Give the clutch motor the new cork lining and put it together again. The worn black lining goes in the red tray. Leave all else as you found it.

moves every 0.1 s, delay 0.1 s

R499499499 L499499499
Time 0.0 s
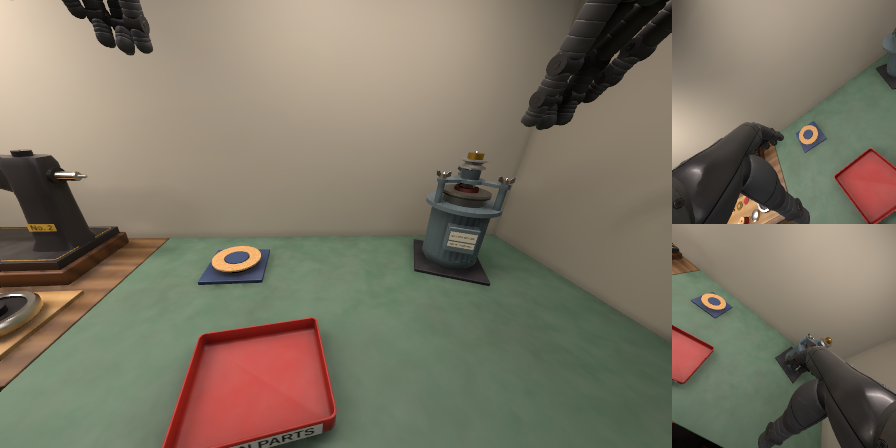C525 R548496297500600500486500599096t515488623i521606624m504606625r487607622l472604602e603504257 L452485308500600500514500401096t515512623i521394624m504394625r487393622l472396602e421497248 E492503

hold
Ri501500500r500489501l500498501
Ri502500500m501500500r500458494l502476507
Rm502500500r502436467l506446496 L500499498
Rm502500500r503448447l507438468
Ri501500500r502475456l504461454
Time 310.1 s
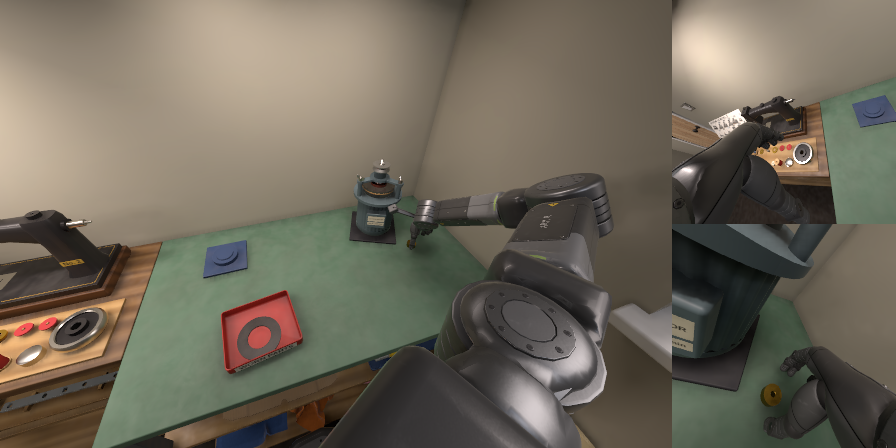C541 R572653408500600500541500591070t515504624i524589626m506589626r490540566l479539560e595558329 L380558300500600500570500428096t515512623i521394624m504394625r487393622l472396602e379531208 E456540

R499502499t500505500i500496500m500495500
R499506499
R498509500t500505500i500496500m500495500
R498510500t500504500i500496500m500495500
R498508499t500504500i500496500m500495500
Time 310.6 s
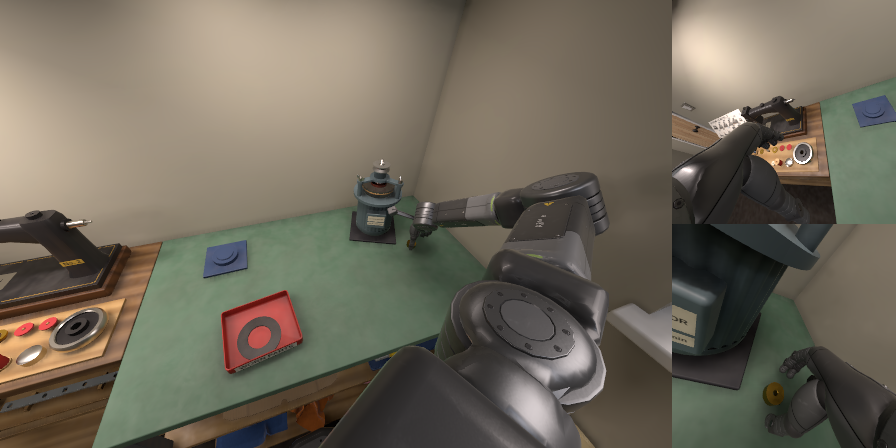C541 R572656408500600500541500591060t515509624i524585626m506584626r490540566l479539560e593559331 L380558300500600500570500428096t515512623i521394624m504394625r487393622l472396602e379531208 E456540

R500506499t500504500i500496500m500495500
Rt500504500i500495500m500495500
R500500499t500504500i500495500m500495500
Rt500504500i500495500m500494500
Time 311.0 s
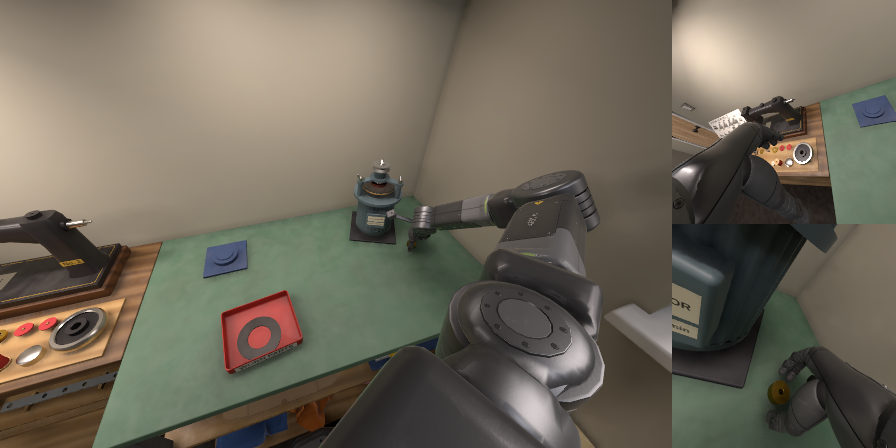C541 R572658408500600500541500591051t515513624i524581626m506578626r490540566l479539560e592559332 L380558300500600500570500428096t515512623i521394624m504394625r487393622l472396602e379531208 E456540

Rt500504500i500494500m500494500
Rt500504500i500494500m500494500
Rt500504500i500494500m500494500
Rt500504500i500494500m500494500
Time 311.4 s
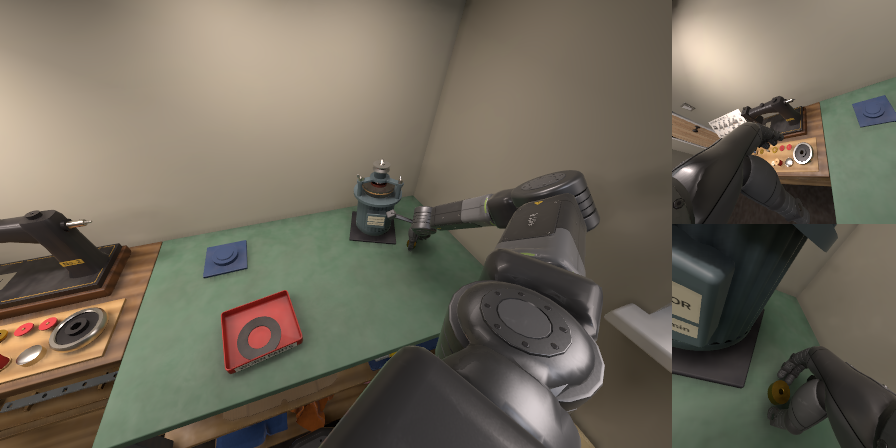C541 R572659408500600500541500591040t515518624i524573626m506571626r490540566l479539560e592559332 L380558300500600500570500428096t515512623i521394624m504394625r487393622l472396602e379531208 E456540

Rt500504500i500494500m500494500
Rt500505500i500494500m500494500
Rt500505500i500494500m500494500
Rt499500500i500494500m500499500
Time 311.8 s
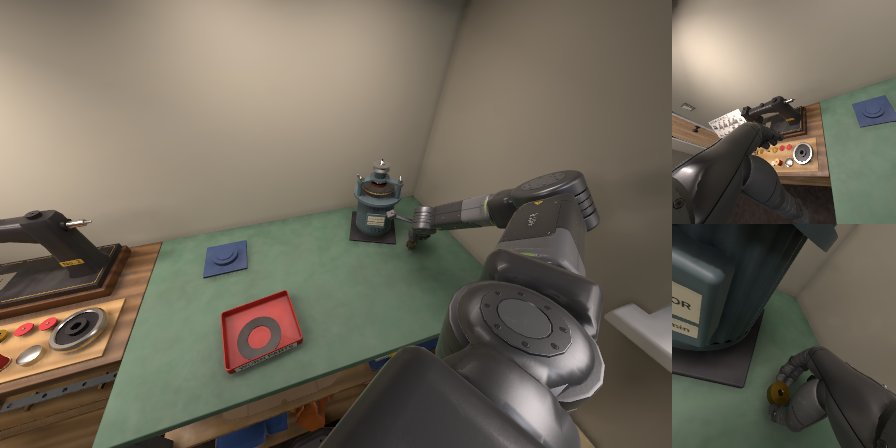C541 R572658408500600500541500591029t515522625i524566626m506565626r490540566l479539560e592559332 L380558300500600500570500428096t515512623i521394624m504394625r487393622l472396602e379531208 E456540

Rt500504499i500497499m500497498
Rt501511497i499496498m500495497r500500498l500500498
Rt502517496i499495498m500493497r500500497
Ri499494498l501500497
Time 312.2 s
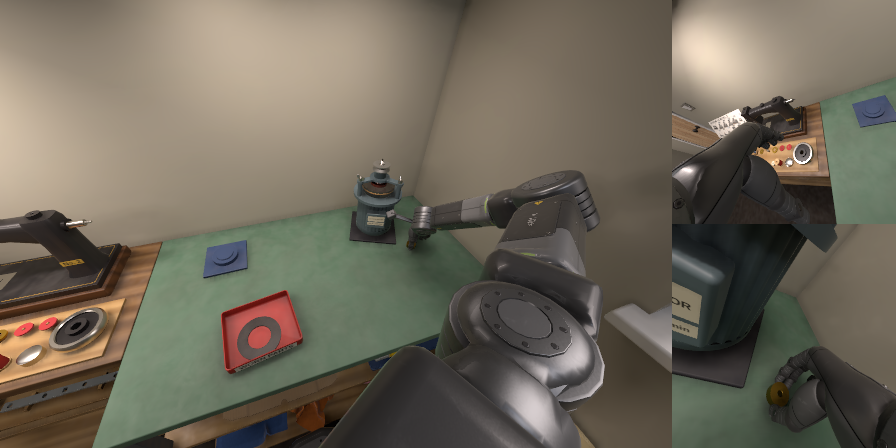C541 R572658408500600500541500591026t515522624i524564626m506563625r490540566l479539559e592559332 L380558300500600500570500428096t515512623i521394624m504394625r487393622l472396602e379531208 E456540

R499497499t501516497i499492498r500500497
R499489499t501515497r500500497l501501498
R500479500500499500500l500500498
R500469500500498500500r500500497l500500498
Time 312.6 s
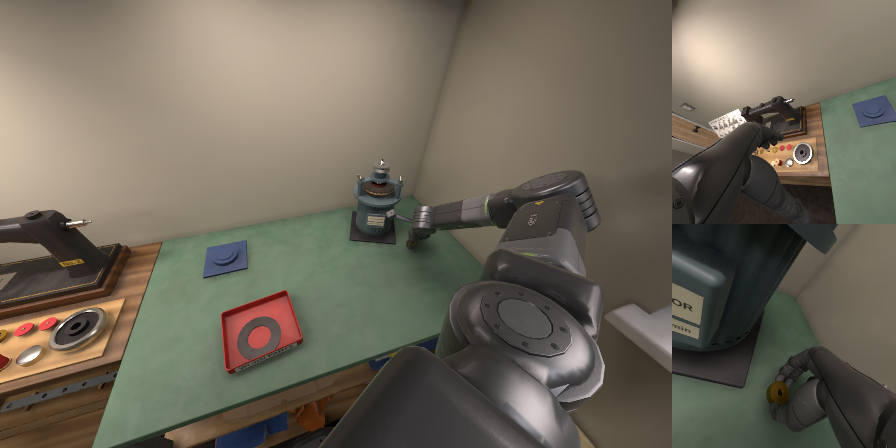C541 R572657408500600500541500591025t515524624i524564626m507563625r491540562l479540556e592559332 L380558300500600500570500428096t515512623i521394624m504394625r487393622l472396602e379531208 E456540

R500462500500497500500
R500453503500496500500m499493497r499500497l500501498
R500446506500495500500
R499443509500495500500
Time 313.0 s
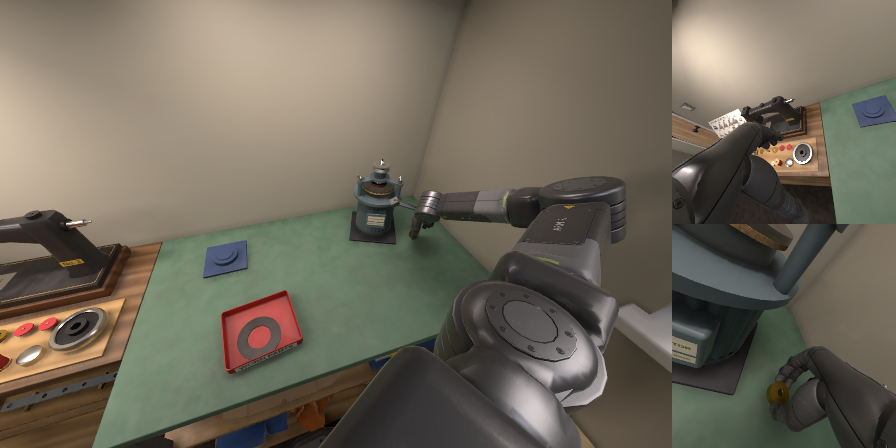C541 R572644409500600500538500593025t515524624i524564626m506563625r491540559l479540554e598557325 L380558300500600500570500428096t515512623i521394624m504394625r487393622l472396602e379531208 E456540

R498444511500495500500t502515497r500501499l500501498
R497445514500494500500
R497445517500494500500
R495446520500495500500r500501499
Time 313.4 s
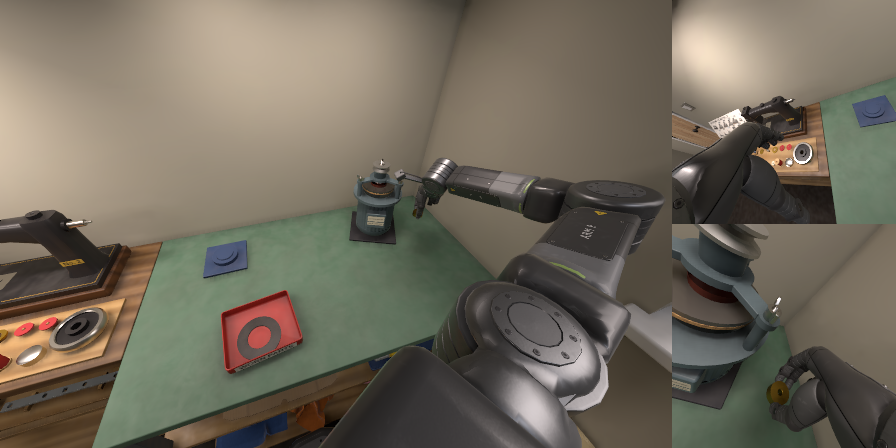C541 R571622413500600500531500595025t515524624i524564626m506562625r490541557l478541552e602557322 L380558300500600500570500428096t515512623i521394624m504394625r487393622l472396602e379531208 E456540

R493447522500495499500
R489449524500495499500
R486451525500494500500i498491497m500494498r500502499
R480453525500494500500
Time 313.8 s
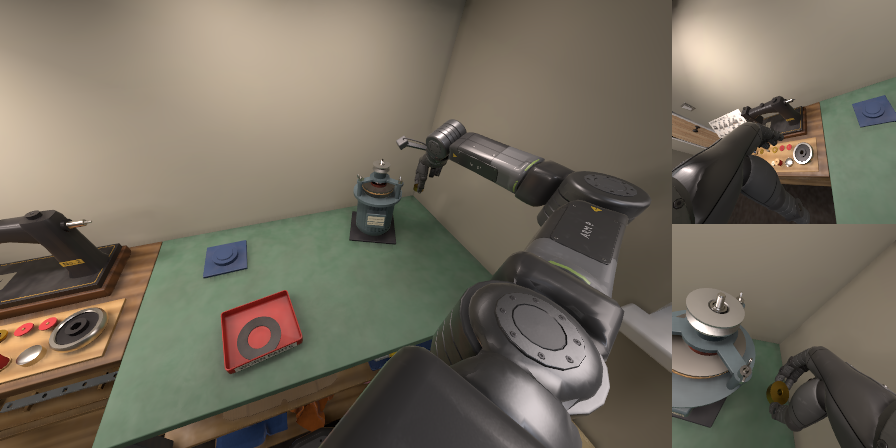C541 R569601422500600500524500597025t515524624i524564626m506562625r490541556l478541551e597556327 L380558300500600500570500428096t515512623i521394624m504394625r487393622l472396602e379531208 E456540

R474456525500495500500
R465462522501495500500
R458469517501495500500e467488523
R453478509501495499500
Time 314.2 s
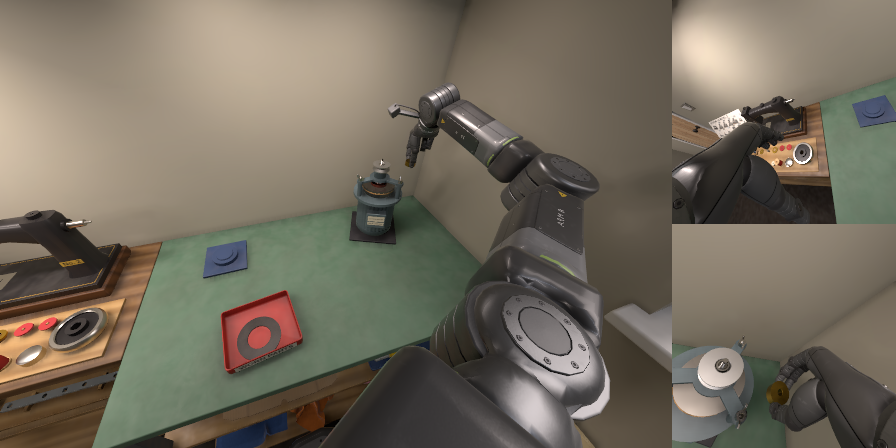C541 R559585432499600500516500599025t515524624i524564625m506562625r490543556l478541551e586554337 L380558300500600500570500428096t515512623i521394624m504394625r487393622l472396602e379531207 E456540

R452486502500495499500
R461496495500496500500
R472501493
R486502494
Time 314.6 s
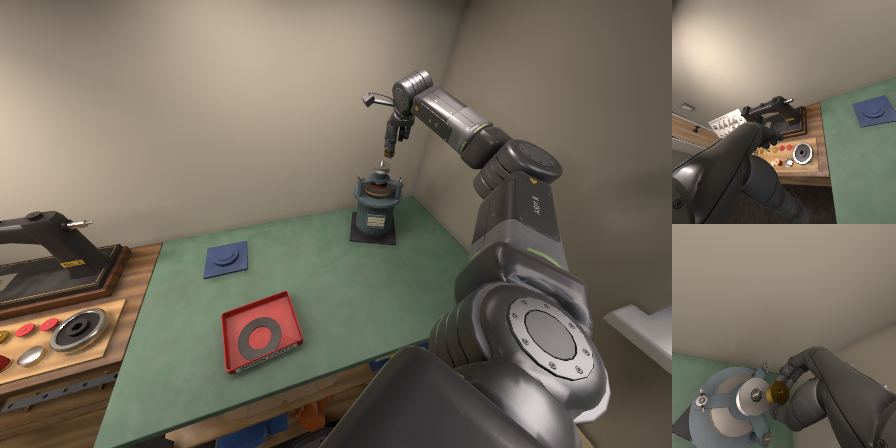C541 R542580434500600500510500600025t515524624i524564625m506562625r490543556l478541551e577551343 L380559300500600500570500428096t515512623i521394624m504394625r487393622l472396602e379532207 E456540

R495500497
hold
R500498499500499500500
hold
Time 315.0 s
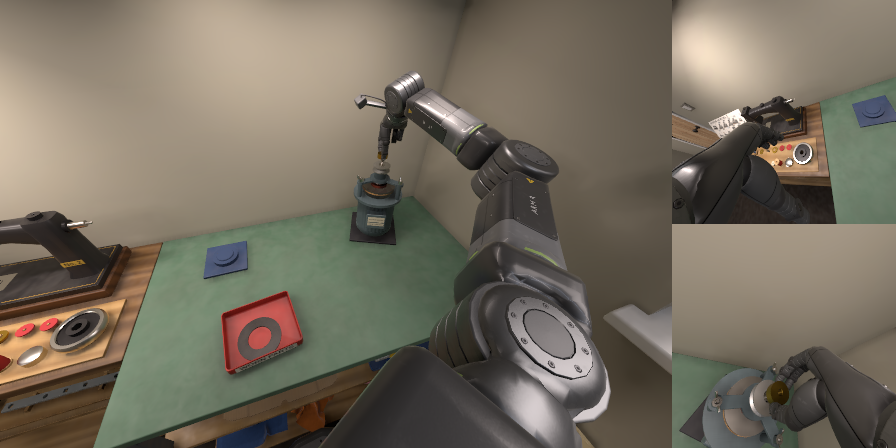C541 R538581433500600500509500600025t515524624i524564625m506562625r490543556l478541551e576551343 L380558300500600500570500428096t515512623i521394624m504394625r487393622l472396602e379532208 E456540

hold
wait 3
R501498497
hold
hold
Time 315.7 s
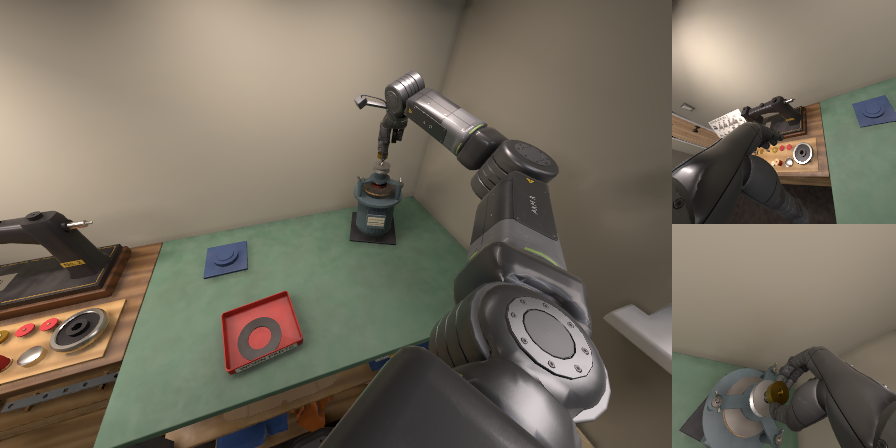C541 R538581433500600500509500600025t515524624i524564625m506562625r490543556l478541551e576551343 L380558300500600500570500428096t515512623i521394624m504394625r487393622l472396602e379532207 E456540

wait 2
R500499500
R501501502
R501502501
R500503499
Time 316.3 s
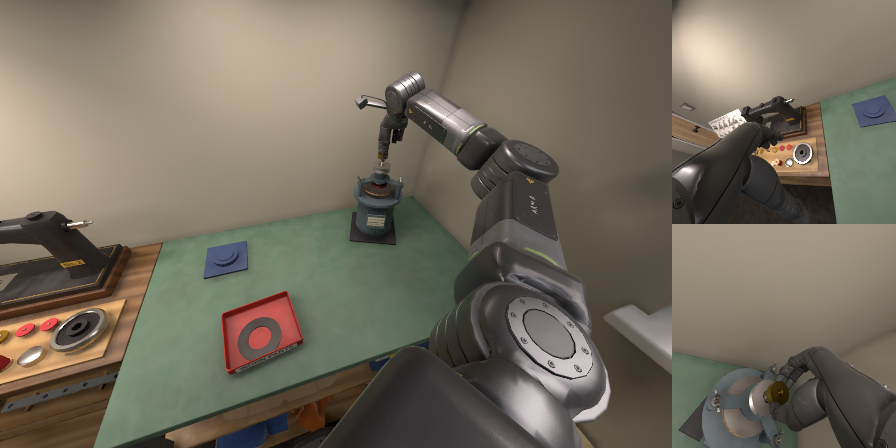C541 R538581434500600500509500600025t515524624i524564625m506562625r490543556l478541551e576551343 L380558300500600500570500428096t515512623i521394624m504394625r487393622l472396602e379532208 E456540

R500503498
R500504498t500515496
R500504498
R500504498
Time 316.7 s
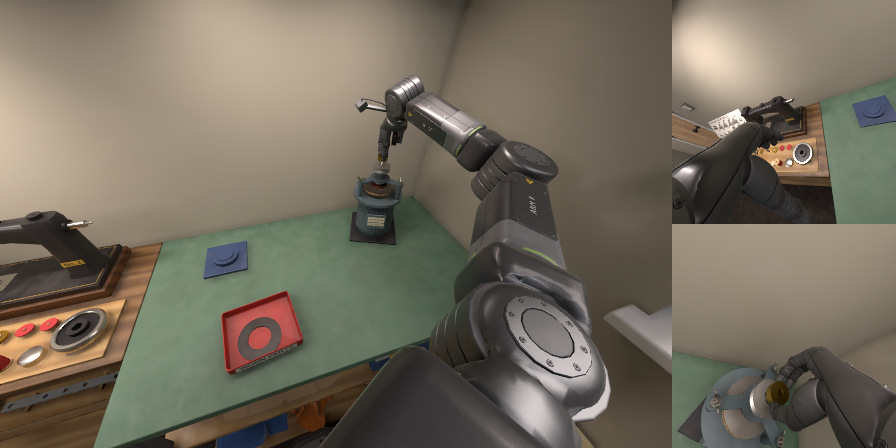C541 R538583434500600500509500600025t515524624i524564625m506562625r490543556l478541551e577552343 L380558300500600500570500428096t515512623i521394624m504394625r487393622l472396602e379532207 E456540

R500503499
R500503499
R500503498
R500504498
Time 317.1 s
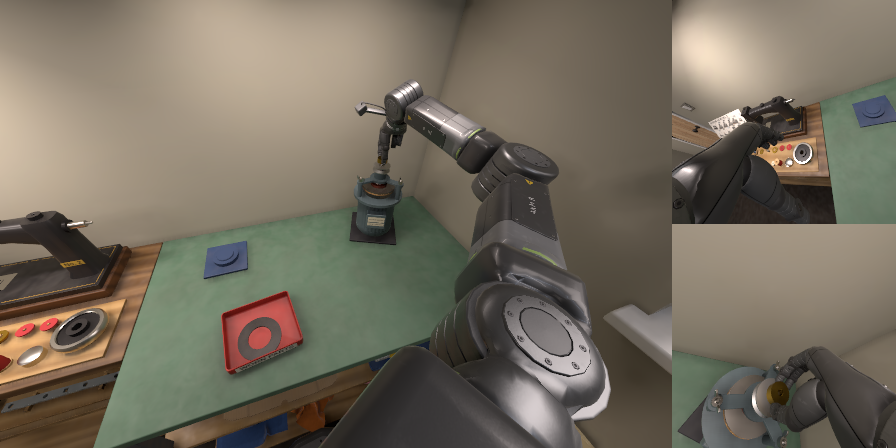C541 R538585434500600500509500600025t514524624i524564625m506562625r490543556l478541551e577552343 L380558300500600500570500428096t515512623i521394624m504394625r487393622l472396602e379532208 E456540

hold
Rt502515497m500495499
hold
hold
R500499499500514500500
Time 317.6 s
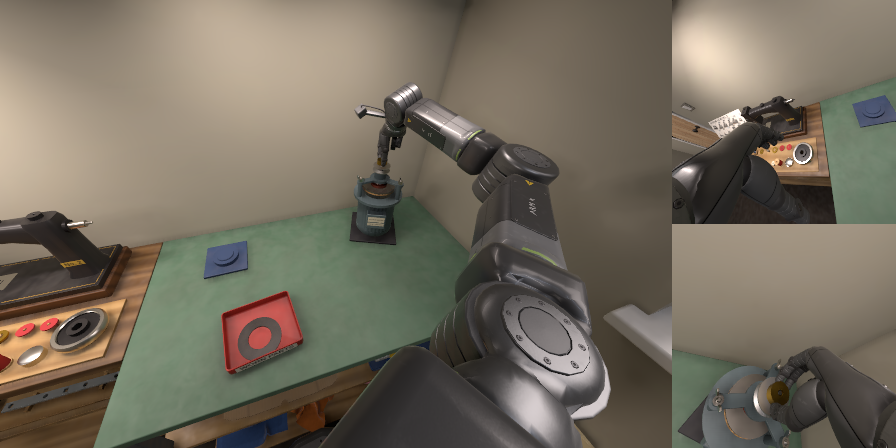C541 R538587434500600500509500600025t515523624i524564625m506562626r490543556l478541551e577553343 L380558300500600500570500428096t515512623i521394624m504394625r487393622l472396602e379532208 E456540

R500499499500527500500
R500499499500534500500
R500499499500535500500
R500499499500536499500e471493511
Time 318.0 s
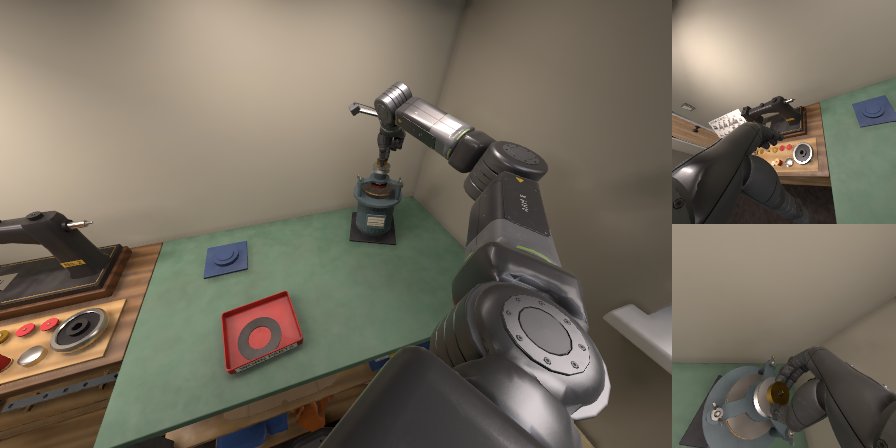C541 R538587434499600500536501593025t514523624i524564625m506562626r490543556l478541551e573552346 L380558300500600500570500428096t515512623i521394624m504394625r487393622l472396602e379532208 E456540

R500499499501536499500t504516496
R500499499501535499500
R500499499500533500500
R499499500500522500500
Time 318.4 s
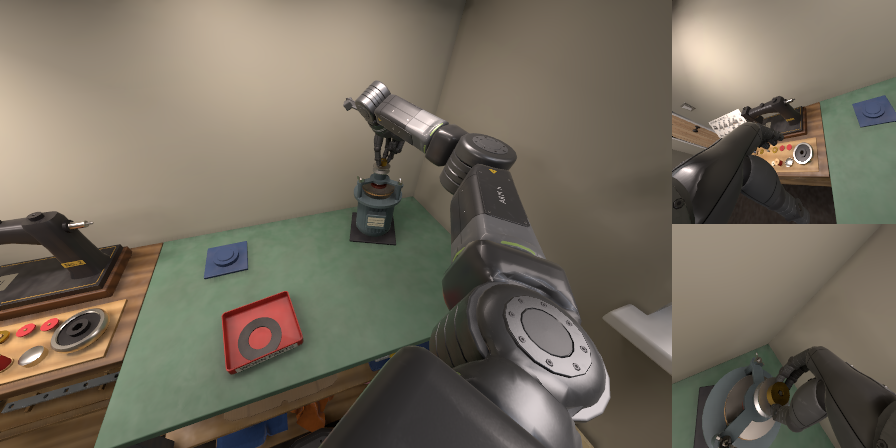C541 R539587434500600500575500566025t513523624i524563625m506562626r490543556l478541551e561550350 L380559300500600500570500428096t515512623i521394624m504394625r487393622l472396602e379532208 E456540

R499499500500510500500
hold
Rt506516496
hold
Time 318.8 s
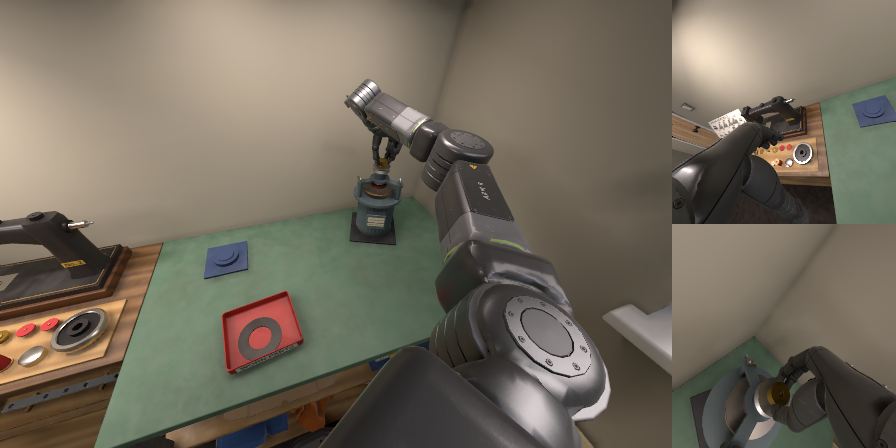C541 R539587434500600500587500550025t513523624i524563625m506562626r490543556l478541551e554550352 L380559300500600500570500428096t515512623i521394624m504394625r487393622l472396602e379532208 E456540

R500498499
hold
hold
hold
